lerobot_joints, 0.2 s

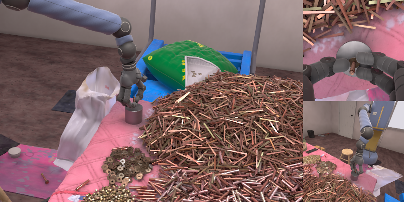R joints 79 -11 -124 26 -57 19 -107, 1009 102 87, 12 5 -99, -40 -91 -9, 9, tips 0 -18 158, 15 13 160, -15 15 160. Torso joints 514. Camera 1452 -1500 1023, -19 85 -48, 97 24 4
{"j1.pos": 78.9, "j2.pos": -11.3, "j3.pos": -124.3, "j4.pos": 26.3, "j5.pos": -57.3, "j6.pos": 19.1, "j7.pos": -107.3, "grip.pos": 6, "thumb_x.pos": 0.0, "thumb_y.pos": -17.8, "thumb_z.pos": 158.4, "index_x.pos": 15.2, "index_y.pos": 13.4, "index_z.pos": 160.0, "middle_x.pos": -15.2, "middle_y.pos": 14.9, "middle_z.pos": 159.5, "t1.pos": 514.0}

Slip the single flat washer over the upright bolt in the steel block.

{"j1.pos": 78.2, "j2.pos": -11.9, "j3.pos": -125.0, "j4.pos": 24.8, "j5.pos": -56.9, "j6.pos": 19.6, "j7.pos": -107.5, "grip.pos": 0, "thumb_x.pos": 0.0, "thumb_y.pos": -14.9, "thumb_z.pos": 156.5, "index_x.pos": 15.2, "index_y.pos": 10.5, "index_z.pos": 158.7, "middle_x.pos": -15.2, "middle_y.pos": 13.0, "middle_z.pos": 158.9, "t1.pos": 514.0}
